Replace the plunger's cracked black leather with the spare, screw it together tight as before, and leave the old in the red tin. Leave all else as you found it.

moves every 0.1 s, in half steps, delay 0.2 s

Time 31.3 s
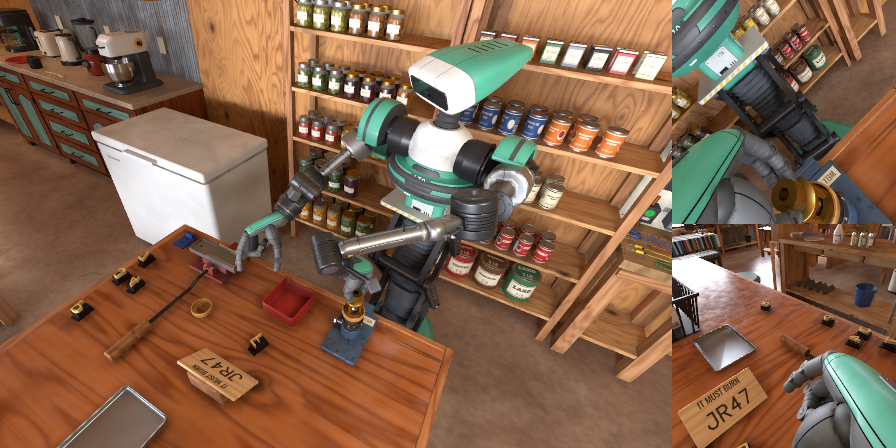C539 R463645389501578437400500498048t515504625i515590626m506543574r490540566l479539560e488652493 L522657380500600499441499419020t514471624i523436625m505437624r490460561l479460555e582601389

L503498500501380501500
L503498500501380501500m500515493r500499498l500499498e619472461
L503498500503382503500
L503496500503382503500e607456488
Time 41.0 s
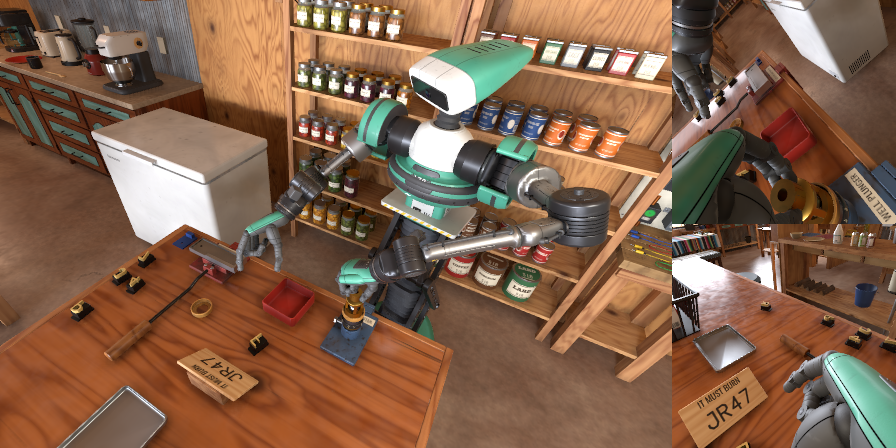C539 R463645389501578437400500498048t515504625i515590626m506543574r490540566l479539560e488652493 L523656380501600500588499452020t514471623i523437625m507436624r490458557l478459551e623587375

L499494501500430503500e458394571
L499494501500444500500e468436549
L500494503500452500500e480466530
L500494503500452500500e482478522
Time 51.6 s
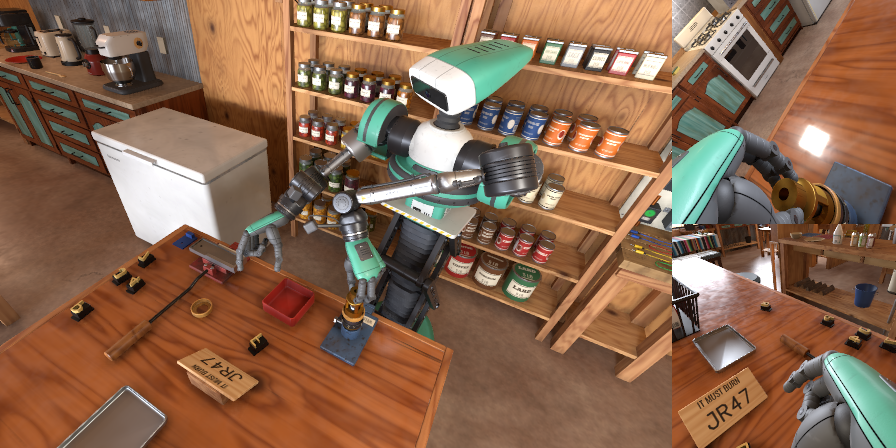C539 R463645389501578437400500498048t515504625i515590626m506543574r490540566l479539560e488652493 L523656380499600500452500588020t515471624i525436625m506436625r490458556l478458551e588577392

L500498503500424500500
L500498503501468501500
L501498501501494501500
hold
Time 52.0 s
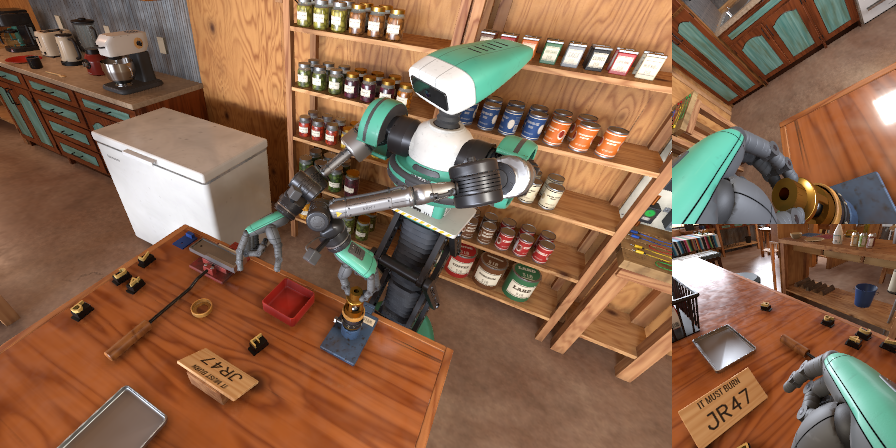C539 R463645389501578437400500498048t515504625i515590626m506543574r490540566l479539560e488652493 L523656380500600499403501524020t516471624i525436625m506436625r490458556l478458551e578587396

hold
Lt502480493i497511496m500509496
Lt500498500i500501500m500501500
Lt500501500i500499500m500499500
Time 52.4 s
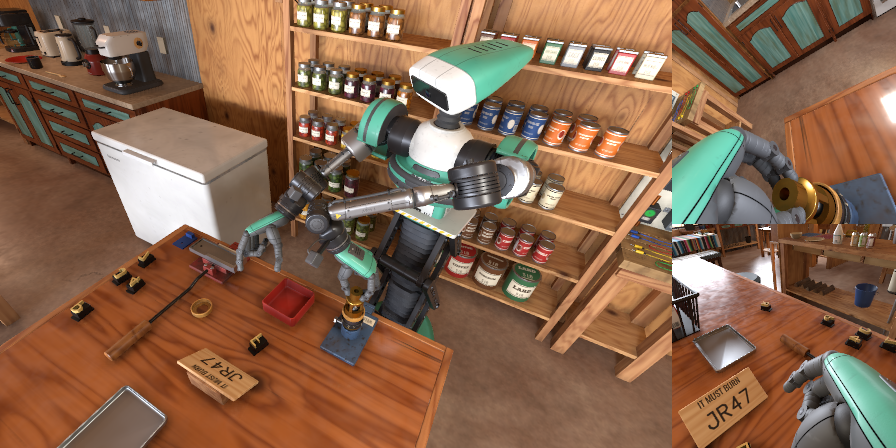C539 R463645389501578437400500498048t515504625i515590626m506543574r490540566l479539560e488652493 L523656380500600500402500521020t517471624i525436625m506437625r490458556l478458551e578588396

Lt500501500i500499500m500499500
Lt500501500i500498500m500498500
Lt500502500i500498500m500497500
Lt499508500i499492500m500491500r500502502l500501501
Li499491500r500502506l500500503
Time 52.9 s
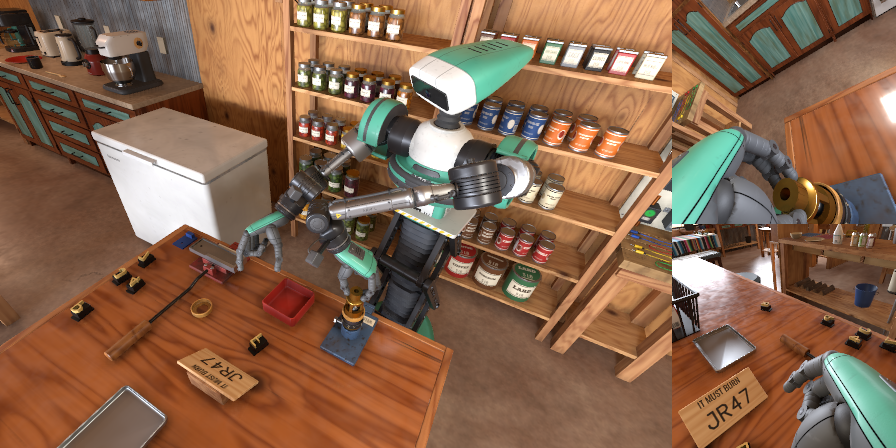C539 R463645389501578437400500498048t515504625i515590626m506543574r490540566l479539560e488652493 L523655380500600500402500521025t517474624i525434625m506435625r490458556l478458551e578587396

Lt499505500i499494500l500501503
Lt499501500i499499500l501502506
L500500500500520500500r500500502
L500500500500562500500r500500502l500500503
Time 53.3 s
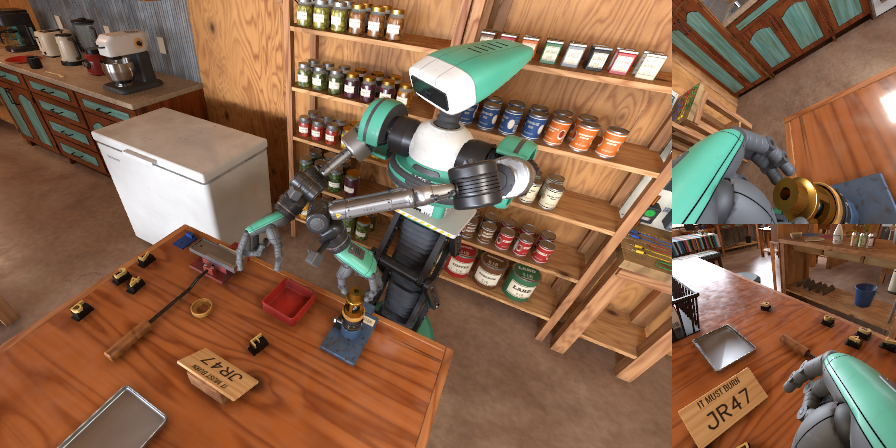C539 R463645389501578437400500498048t515504625i515590626m506543574r490540566l479539560e488652493 L523655380500600500402500521041t516481624i524425625m506426625r490460561l478459554e578587396

L499498501500598500500r500500502l500500502e539452487
L500496503499612499500r500500502
L501498501499614499500r500500502e563466468
L501498501500614500500r500500502e579494448
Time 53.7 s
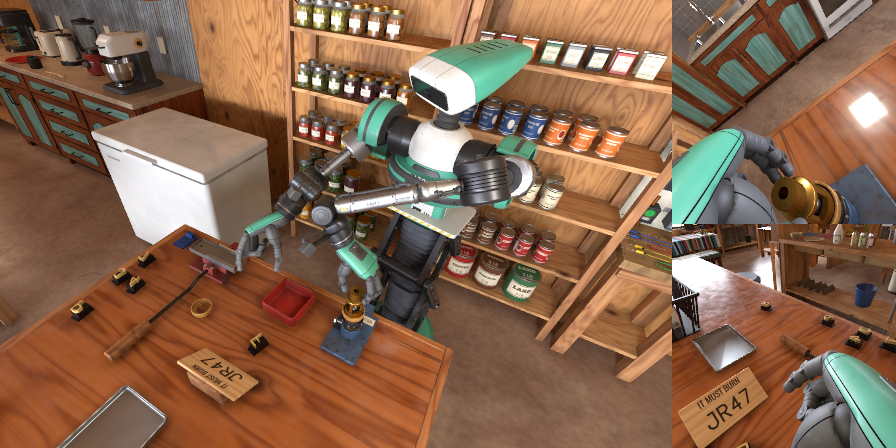C539 R463645389501578437400500498048t515504625i515590626m506543574r490540566l479539560e488652493 L523656380500600500412500547041t515481624i523426625m506425625r490460563l478461558e582583394

L501500499500614500500
L501498499499612501500
L500498500499612501500
L501498501500614500500e599500467
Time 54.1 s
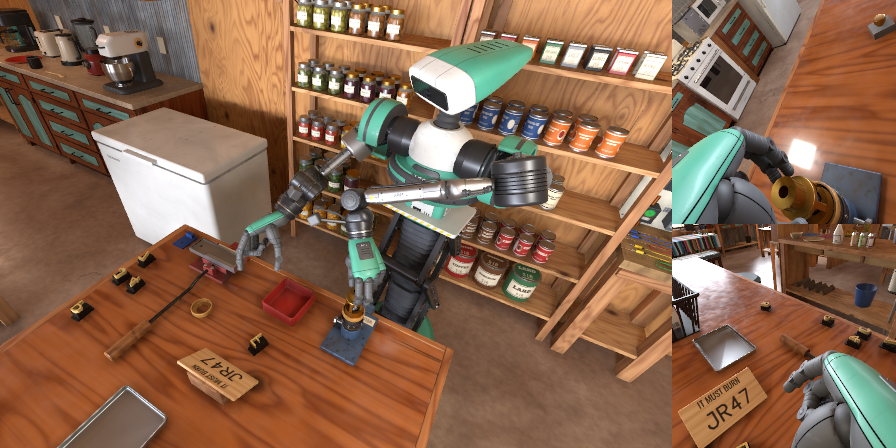C539 R463645389501578437400500498048t515504625i515590626m506543574r490540566l479539560e488652493 L523655380500600501481500598041t515481624i523426625m506425625r490460566l478461559e597579386

L503500500499614499500
L501500499499614501500
L501502496499608501500e579528480
L501500496500596500500
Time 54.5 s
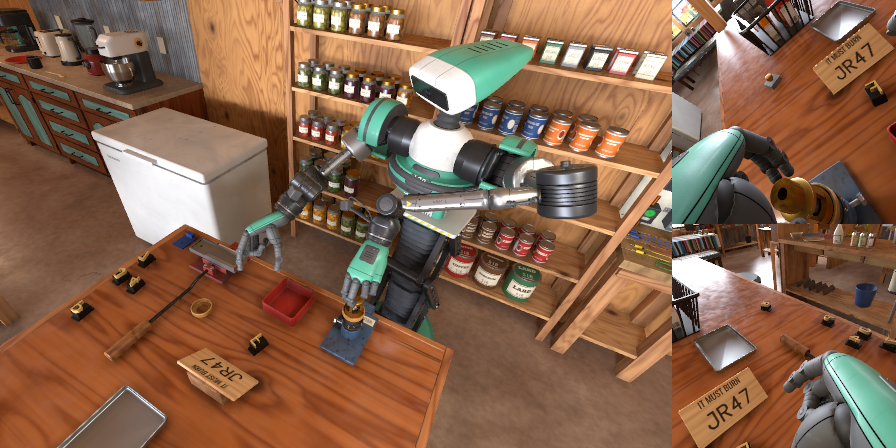C539 R463645389501578437400500498048t515504625i515590626m506543574r490540566l479539560e488652493 L523655380501600500549499587041t515481624i523426625m506425625r490460566l478461559e616579379

L501500496500586500500
L500500497501582501500
L500502497501582501500e514562483
L500502497500582500500e499588480
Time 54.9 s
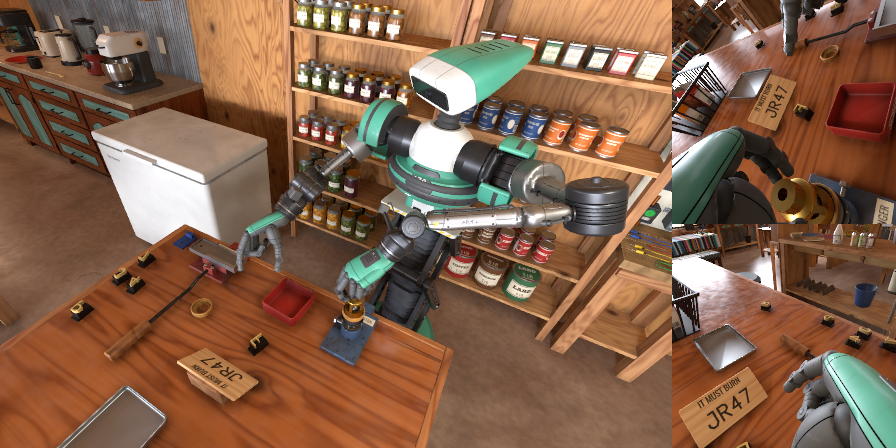C539 R463645389501578437400500498048t515504625i515590626m506543574r490540566l479539560e488652493 L523655380501600499597499526041t515481624i523426625m506425625r490460566l478461559e628585376

L500504497499590499500e481600485
L501504499500600497500
L500502500501610499500
L499500501500614500500e407526509
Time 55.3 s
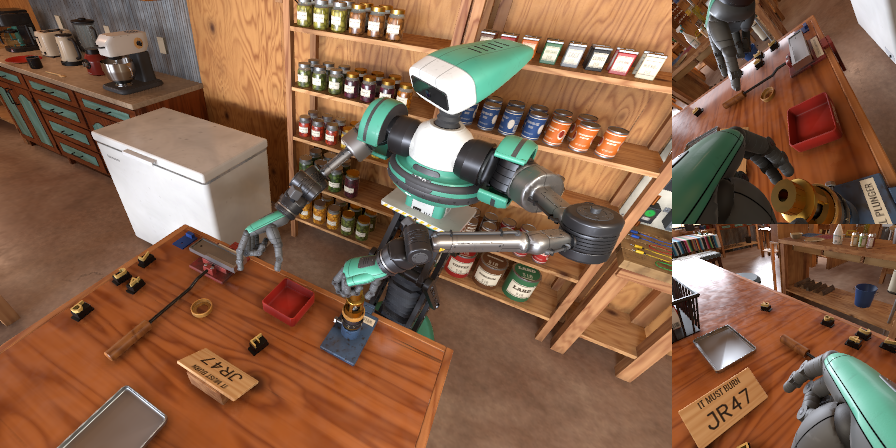C539 R463645389501578437400500498048t515504625i515590626m506543574r490540566l479539560e488652493 L523655380500600499595499468041t515481624i523426625m506425625r490460566l478461559e628600372

L499502504500616500500
L499498504500612500500
L500500503500580500500
hold
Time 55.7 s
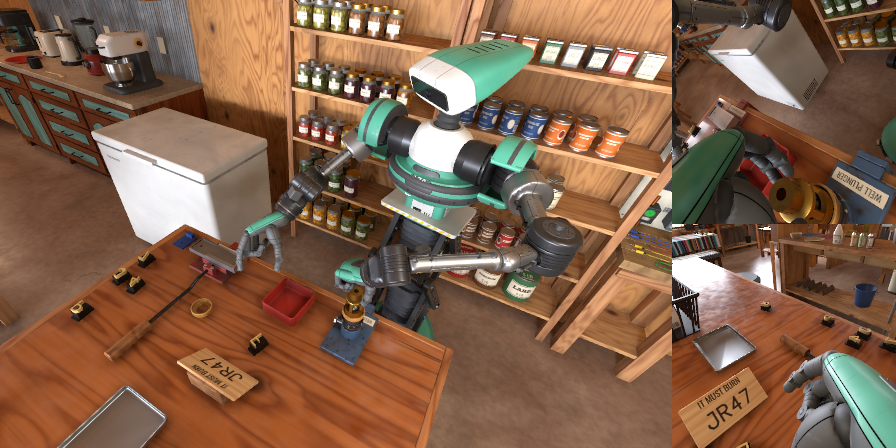C539 R463645389501578437400500498048t515504625i515590626m506543574r490540566l479539560e488652493 L523655380500600500545500411041t515481624i523426625m506425625r490460566l478461559e612608374

hold
L501498499499500499500
hold
hold
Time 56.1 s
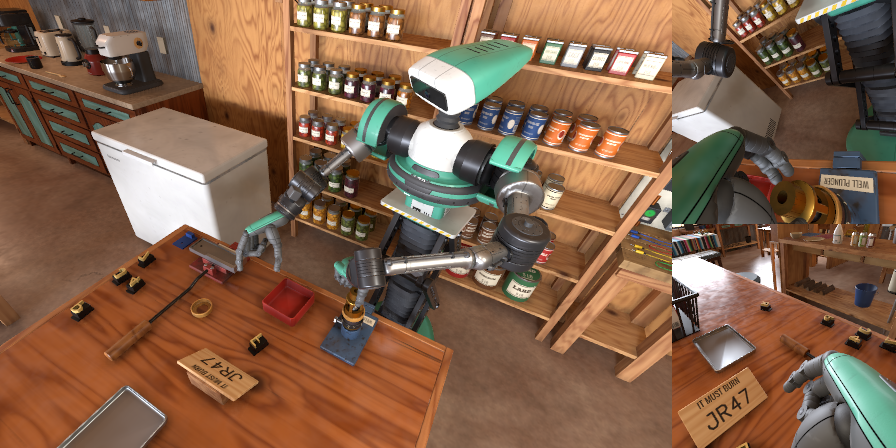C539 R463645389501578437400500498048t515504625i515590626m506543574r490540566l479539560e488652493 L523655380499600501512501401041t515481624i523426625m506425625r490460566l478461559e602609377

Lt500496500i500504500m500504500
Lt500490500i500510500m500510500
Lt500488500i500511500m500512500
Lt500489500i500511500m500511500
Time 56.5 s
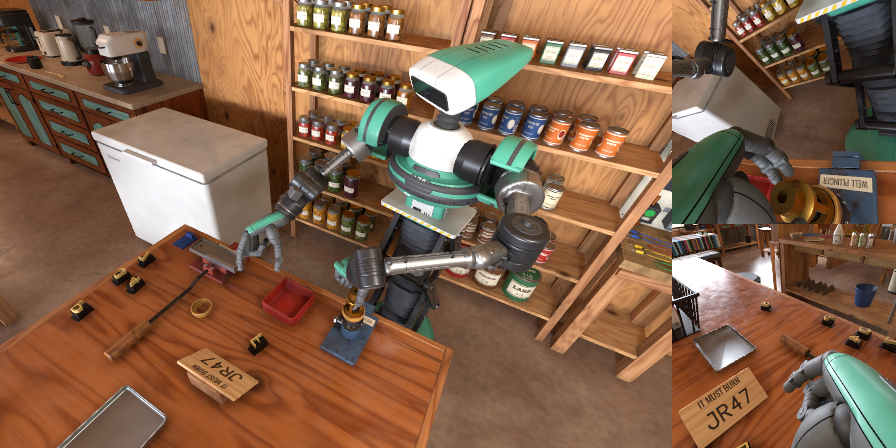C539 R463645389501578437400500498048t515504625i515590626m506543574r490540566l479539560e488652493 L523655380500600501512501401040t515481624i523426625m506426625r490460566l478461559e601609377

L501500501t500497499i500499500m500499500
Lt501489496i499501498m500501497r500500498l501500498
Lt502479493i499506497m500506496r500500497
Lt503478492i499508497m500508496l501500497
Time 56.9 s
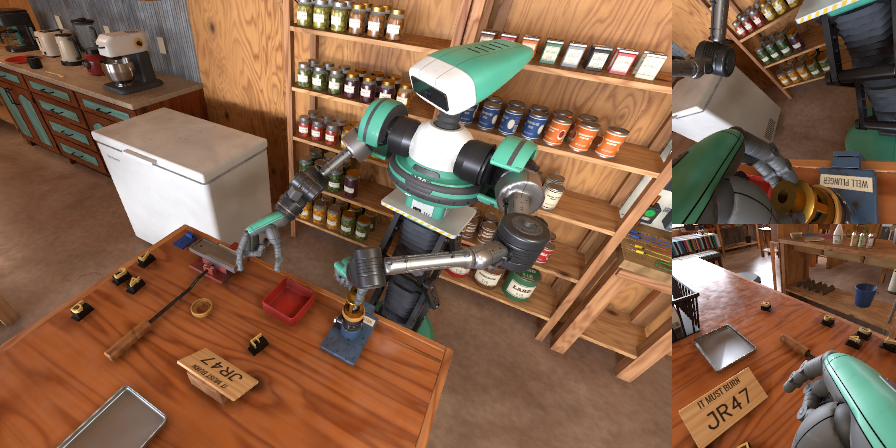C539 R463645389501578437400500498048t515504625i515590626m506543574r490540566l479539560e488652493 L523655380500600501512501401023t515474625i524436626m506436626r490460566l478461559e601609377

L500498503500484500500t503477493i499511497m499510497r500500497e514492494
L500498503499442499500r500500497l501500498
L501498501499404501500r500500497l500500498
L503498500500386503500m500509497r500500497l500500498e614486475
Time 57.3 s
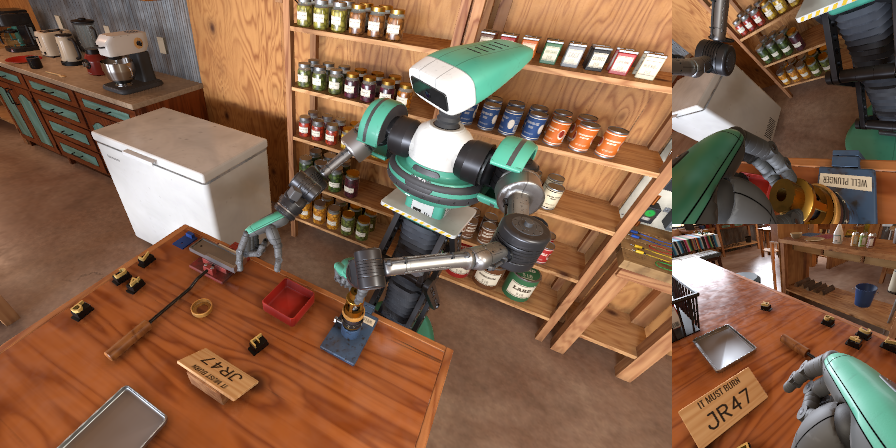C539 R463645388501578437400500498048t515504625i515590626m506543574r490540566l479539560e488652493 L523656380500600500515500401022t515472624i524436625m506435624r490460563l479461556e602608377

L501498499501386501500
L500498500501392501500r500499497l500499498
Re500498500 L500496500500398500500e561450502
L500496500499406501500
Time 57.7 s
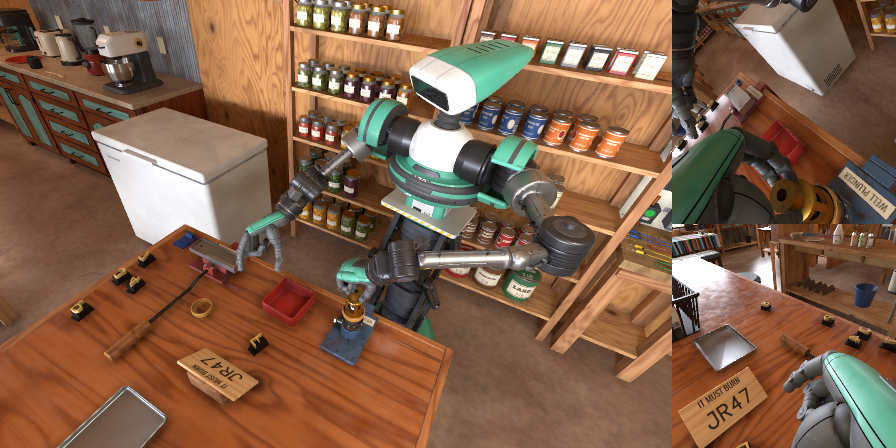C539 R463645389501578437400500498048t515504625i515590626m506543574r490540566l479539560e488652493 L523655380500600500569500428021t514472624i524436625m506436624r490460560l479461554e621605372

L500496500501410501500t504478493r499499499l500499499
L500496500501412501500e502446510
L500496500500412500500
L499496501500414500500t505478493m500510496r500499499l500499499e468454511
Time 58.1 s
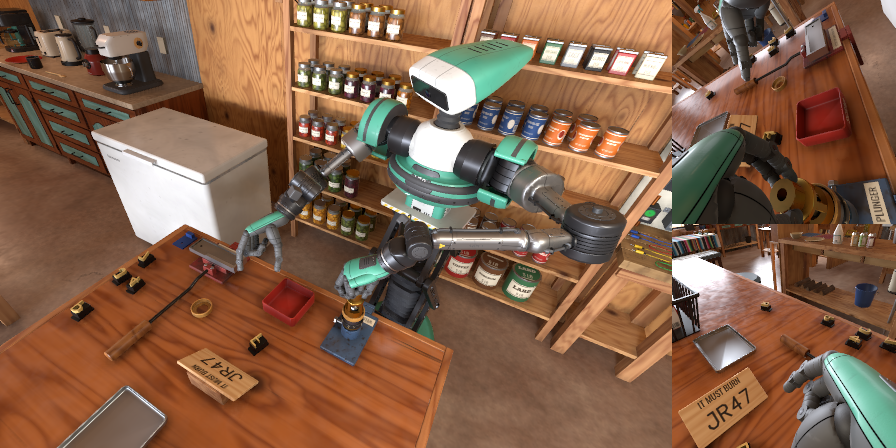C539 R463645389501578437400500498048t515504625i515590626m506543574r490540566l479539560e488652493 L523656380500600500600500496021t514472624i524436625m506435625r490459557l479460552e630596373

L499496501500406500500
L500496503501394499500
L499496501501386499500e409478519
L499496501500382500500
